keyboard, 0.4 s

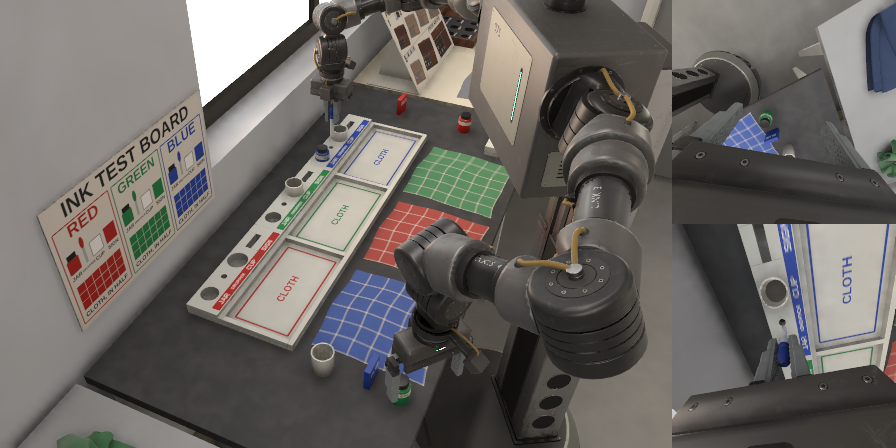R -9 945 1577, 0 100 0, 91 -1 -42, 15. L 146 853 615, 0 100 0, -91 0 -43, 110. Base. Camera 1075, 0 65 76, 100 0 0

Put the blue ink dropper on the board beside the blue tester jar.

R> a2 f17 x3
